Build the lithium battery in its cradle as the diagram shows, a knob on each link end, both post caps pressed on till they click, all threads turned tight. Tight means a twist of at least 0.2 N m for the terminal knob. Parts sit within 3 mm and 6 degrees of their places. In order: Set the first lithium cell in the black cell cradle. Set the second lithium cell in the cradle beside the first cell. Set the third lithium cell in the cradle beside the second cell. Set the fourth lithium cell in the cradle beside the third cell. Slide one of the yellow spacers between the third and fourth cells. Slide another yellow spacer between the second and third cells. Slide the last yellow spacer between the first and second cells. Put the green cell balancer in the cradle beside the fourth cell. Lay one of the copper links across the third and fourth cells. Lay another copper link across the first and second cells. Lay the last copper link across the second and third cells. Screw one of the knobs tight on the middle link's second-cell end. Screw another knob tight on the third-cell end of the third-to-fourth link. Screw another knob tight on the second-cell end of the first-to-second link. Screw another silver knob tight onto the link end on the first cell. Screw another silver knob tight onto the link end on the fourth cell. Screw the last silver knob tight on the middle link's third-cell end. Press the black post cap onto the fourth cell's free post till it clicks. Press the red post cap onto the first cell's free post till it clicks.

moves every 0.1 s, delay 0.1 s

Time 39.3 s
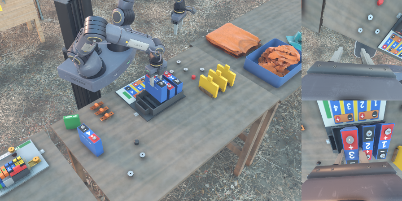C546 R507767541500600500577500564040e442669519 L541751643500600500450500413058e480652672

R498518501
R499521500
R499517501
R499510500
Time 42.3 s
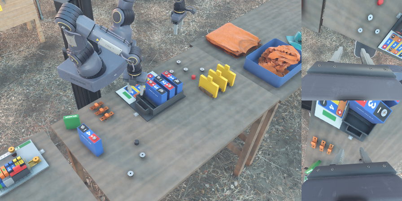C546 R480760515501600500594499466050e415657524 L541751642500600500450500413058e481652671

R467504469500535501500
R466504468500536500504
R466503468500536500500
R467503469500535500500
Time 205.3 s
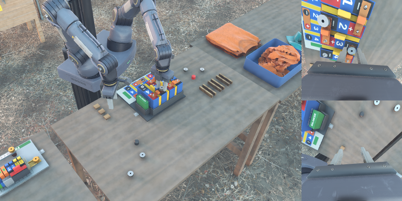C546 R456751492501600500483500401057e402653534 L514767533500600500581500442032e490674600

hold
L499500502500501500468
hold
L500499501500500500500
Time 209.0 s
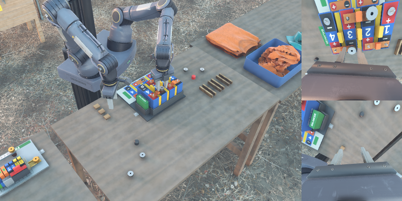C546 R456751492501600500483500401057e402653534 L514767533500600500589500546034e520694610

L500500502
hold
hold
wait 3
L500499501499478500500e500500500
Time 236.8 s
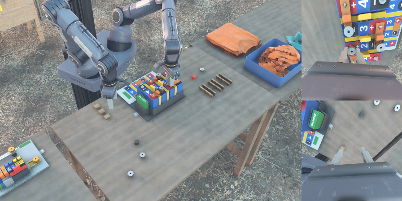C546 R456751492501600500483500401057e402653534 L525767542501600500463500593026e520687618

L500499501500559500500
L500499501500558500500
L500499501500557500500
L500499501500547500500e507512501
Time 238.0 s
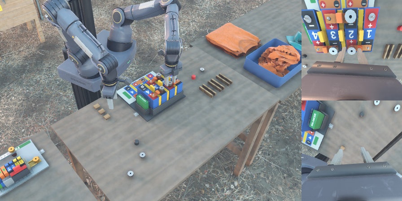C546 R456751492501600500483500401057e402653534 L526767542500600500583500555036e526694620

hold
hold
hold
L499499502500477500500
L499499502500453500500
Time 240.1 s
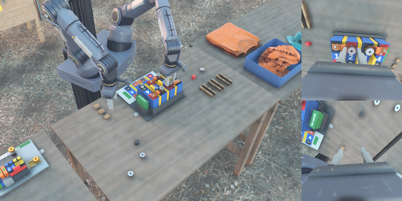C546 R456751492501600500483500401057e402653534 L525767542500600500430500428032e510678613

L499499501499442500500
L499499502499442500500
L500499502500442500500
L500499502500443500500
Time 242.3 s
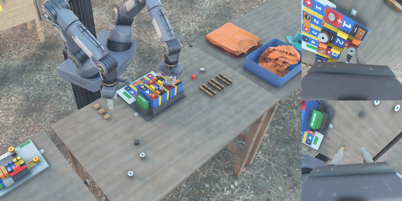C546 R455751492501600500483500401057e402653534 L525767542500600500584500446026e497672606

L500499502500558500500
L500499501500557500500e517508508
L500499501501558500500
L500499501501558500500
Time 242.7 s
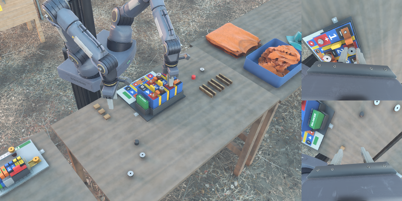C546 R456751492501600500483500401057e402653534 L525767542500600500516500401026e503674610

L500499501500558500500
L500499501500558500500
L500499501500557500500
L500499501500559500500
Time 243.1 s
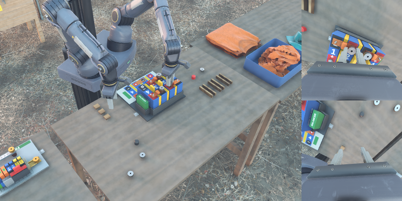C546 R456751492501600500483500401057e402653534 L525767542500600500438500421026e508677612

L500499501500558500500e515510506
L500499501500558500500
L500499501500558500500
L499499501500557500500
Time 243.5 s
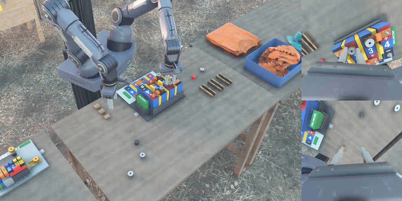C546 R456751492501600500483500401057e402653534 L526767542500600500400500495026e514681615

L499499501500557500500
L499499501500558500500
L499499501500558500500e512513504
L499499501500557501500
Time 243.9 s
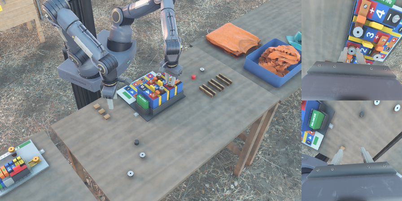C546 R456751492501600500483500401057e402653534 L526767542501600500429500570026e518684617

L499499501500558501500
L499499501500559500500
L499499501500558500500
L499499502500559500500
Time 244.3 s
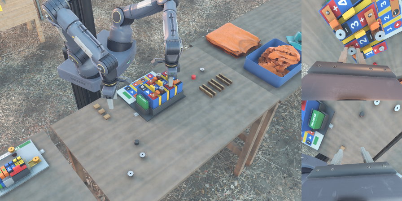C546 R456751492501600500483500401057e402653534 L526767542500600500503500600026e522689618

L499499502500556500500e509513502
L499499502501546500500
L499499502501533500510
L499499502500519500506
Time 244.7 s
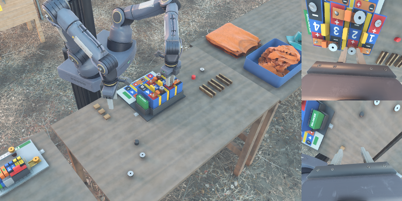C546 R456751492501600500483500401057e402653534 L526767542500600500573500568026e526693620

hold
hold
L500499501
hold
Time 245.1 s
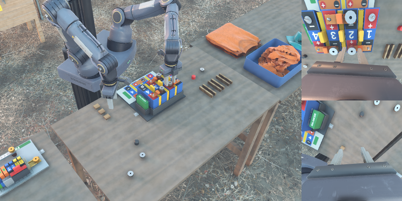C546 R456751492501600500483500401057e402653534 L525767543500600500583500555032e526694620

hold
hold
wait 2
L500499501500477500500
L500499501500453500500
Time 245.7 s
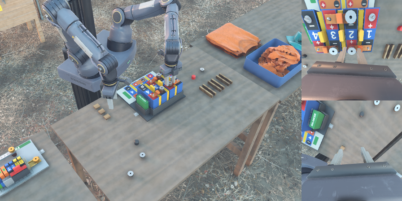C546 R456751492501600500483500401057e402653534 L525767542500600500582500557032e526694620

L499499501500442500500e494492497
L499499501500442500500
L500499502500443500500
L500499502500441500500
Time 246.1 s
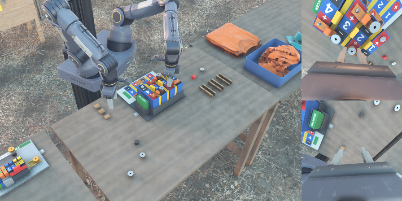C546 R456751492501600500483500401057e402653534 L526767542500600500514500599032e524691619

L499500501500442500500
L499499501500442499500
L500499501500442499500e492492497
L500499502499441500500
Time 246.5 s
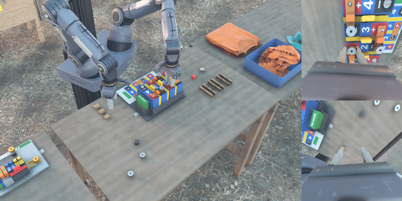C546 R456751492501600500483500401057e402653534 L525767542500600501436500577032e519686617

L500499501499441500500
L499499501500441500500
L499499501500442500500
L500499502500442500500
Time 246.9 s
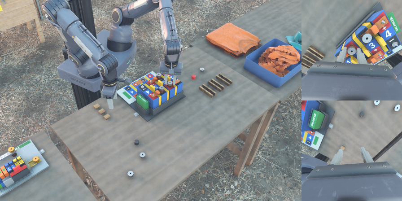C546 R456751492501600500483500401057e402653534 L525767542500600500400500504032e515682615

L500499502500442500500
L499499501500443500500e490494494
L499499501500441500500
L500499501499442500500
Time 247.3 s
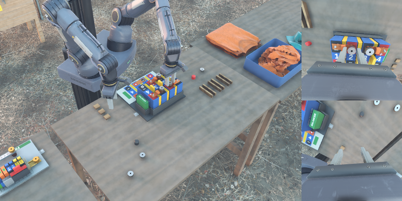C546 R456751492501600500483500401057e402653534 L525767542500600501430500429032e510678613

L500499501499442499500
L499499502500442500500
L499500502500443500500
L500500502500442500500e488497493
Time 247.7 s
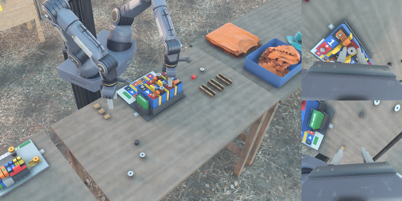C546 R456751492501600500483500401057e402653534 L525767542500600500507500400032e504675610

L500499501500443500500
L500499501500445500500
L499499501500453499500
L499499501499466499500
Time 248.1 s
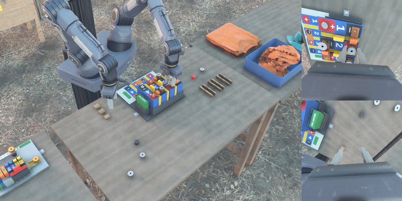C546 R456751492501600500483500401057e402653534 L526767542500600501577500436032e499673607

L500499501499482500500
L500499502500493500500
hold
L499499501500500500468
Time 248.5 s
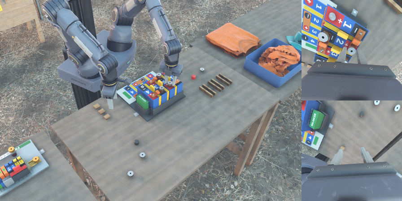C546 R456751492501600500483500401057e402653534 L526767542500600500590500456032e496672606

hold
hold
hold
hold
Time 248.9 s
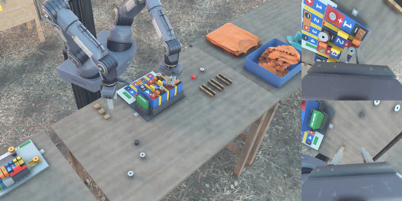C546 R456751492501600500483500401057e402653534 L525767542500600500590500456025e496673606

hold
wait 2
L500500502500524500500
L500500502500547500500
L500500502500557500500
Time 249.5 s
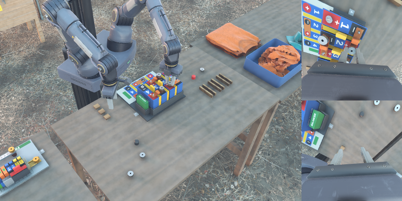C546 R456751492501600500483500401057e402653534 L525767542500600500578500437024e497673606

L500500502500558500500e518506509
L500500502500558500500
L500500502500558500500
L500500501500559500500
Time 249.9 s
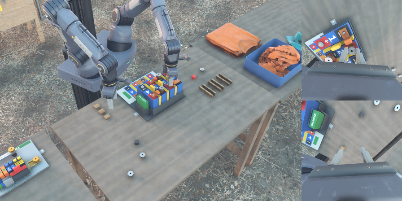C546 R456751492501600500483500401057e402653534 L525767542501600500506500400024e503674610

L500500501501558500500
L500499501501557500500
L500499501501559500500
L500499501500558500500e516510506
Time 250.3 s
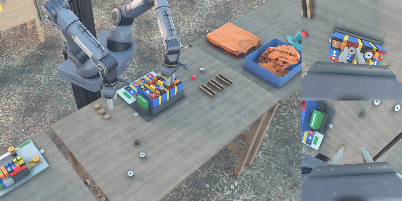C546 R456751492501600500483500401057e402653534 L525767542500600500430500429024e509677613

L500499501500557500500
L500499501500558500500
L499499501500557500500
L499499501500557500500
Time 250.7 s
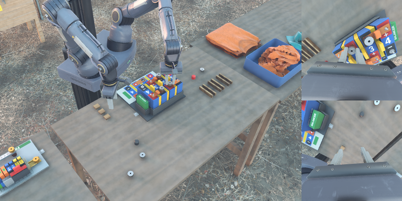C546 R456751492501600500483500401057e402653534 L526767542500600500400500504024e514681615

L499499501500559500500
L499499501500558500500
L499499501501558500500e512514504
L499499501501558500500
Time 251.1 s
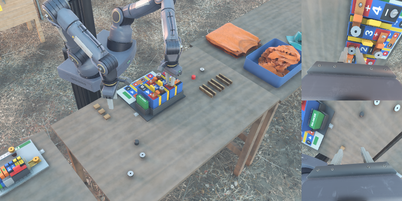C546 R456751492501600500483500401057e402653534 L526767542501600500437501577024e519684617

L499499501500557501500
L499499501500558501500
L499499501500559500500
L499499502500558500500
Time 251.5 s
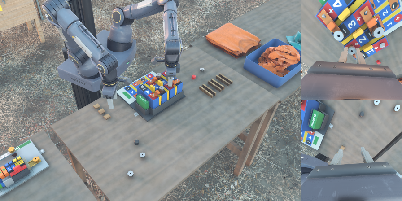C546 R456751492501600500483500401057e402653534 L526767542500600500514500599024e523689619

L499499502501556500500
L499499502501546500500e507512501
L499499502500534500510
L499499502500518500508
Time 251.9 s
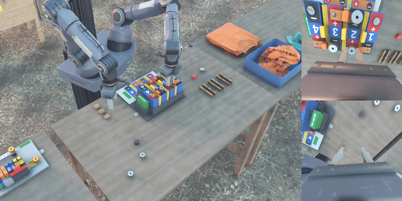C546 R456751492501600500483500401057e402653534 L526767542501600500577500564024e526693619

hold
L499499502500501500500
hold
hold
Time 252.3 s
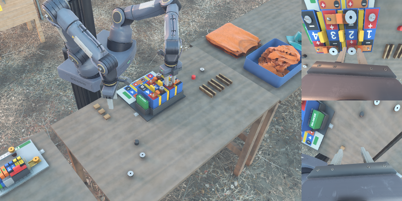C546 R456751492501600500483500401057e402653534 L525767542501600500583500555032e526694620

hold
hold
L500499501500477500500
L500499501500454500500
L499499501500444500500
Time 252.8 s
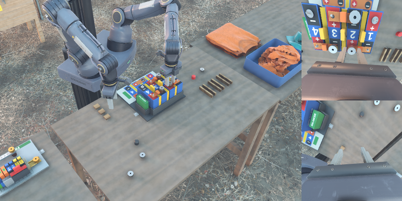C546 R456751492501600500483500401057e402653534 L526767542501600500569500572032e526694620

L499500501500444500500
L500499501500443500500e494492498
L500499501499443500500
L500499502499444500500
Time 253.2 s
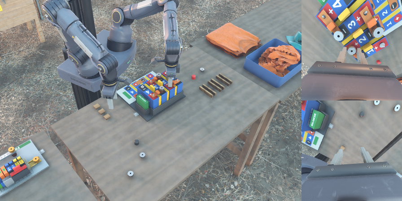C546 R456751492501600500483500401057e402653534 L526767542500600500495500600032e523689618

L499499502500443500500
L499499501500443500500
L499499501500444500500e492493495
L500499501500445500500
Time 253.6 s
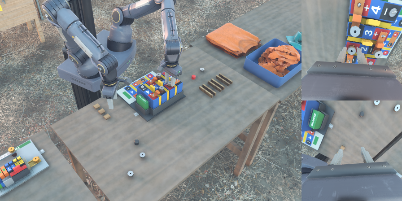C546 R456751492501600500483500401057e402653534 L525767542500600500424500565032e519685617

L500499502500443500500
L499499502500444500500
L499499501500444500500
L499499501500444500500
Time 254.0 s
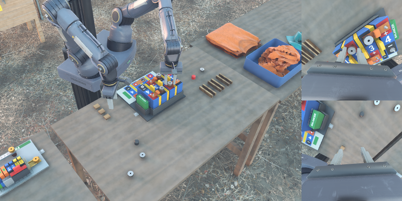C546 R456751492501600500483500401057e402653534 L525767542500600500401500488032e515681615

L500499501499444499500e490494495
L500499502500444499500
L499500502500443500500
L499499501499443500500
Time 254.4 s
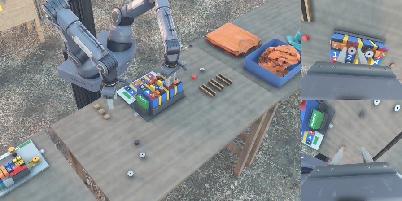C546 R456751492501600500483500401057e402653534 L526767543501600501440501420032e510678613

L499499501499443500500
L500499501500444500500
L500499501500446500500
L500499501500455500500
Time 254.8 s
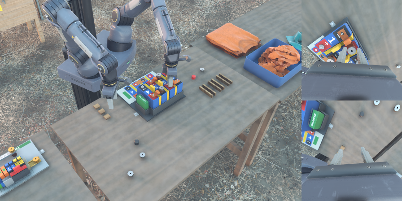C546 R456751492501600500483500401057e402653534 L525767542500600501527501404032e502674609

L500499502499467500500
L500500502499482500500
L499499502500493500500
L499499501
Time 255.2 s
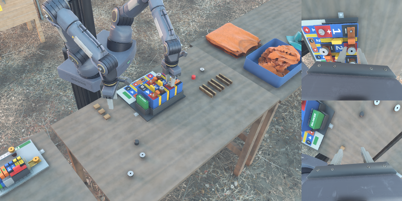C546 R456751492501600500483500401057e402653534 L526767542500600500555500417032e500673608

L499500501500500499468
hold
L500499502500501500500
hold
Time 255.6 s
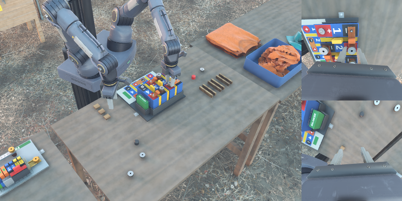C546 R456751492501600500483500401057e402653534 L525767542501600500556500417025e500673608

hold
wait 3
L500499501500522500500e509504504
L500499501500545500500
L500499501500555500500
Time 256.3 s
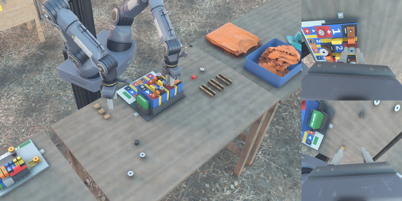C546 R455751492501600500483500401057e402653534 L525767542500600500545500411024e501674609

L500499501500557500500
L500499501500557500500
L500499501500557500500
L500499501500556500500
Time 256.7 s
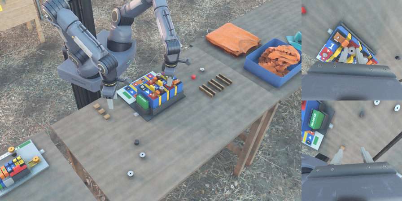C546 R456751492501600500483500401057e402653534 L525767542500600500467500406024e507676612

L500499501501557500500
L500499501501558500500e515511506
L500499501500556500500
L500499501500556500500
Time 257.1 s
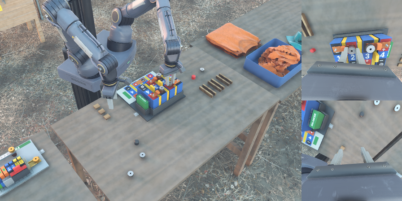C546 R456751492501600500483500401057e402653534 L525767542500600500408501460024e512680614

L499499501500556500500
L499499501500556500500
L499499501500557500500
L499499501500557501500
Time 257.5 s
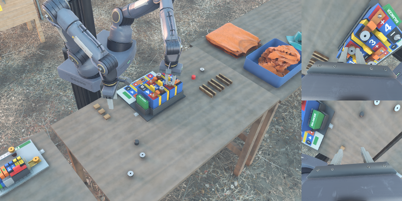C546 R456751492501600500483500401057e402653534 L526767542501600500408501539024e517683616

L499499501500557501500e512513504
L499499501500557500500
L499499501500556500500
L499499501500556500500
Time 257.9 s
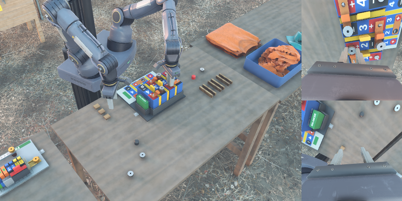C546 R456751492501600500483500401057e402653534 L526767542500600500467500594024e521687618

L499499501501556500500e509513502
L499498501501557500500
L499498501500555500500
L499499502500546500500
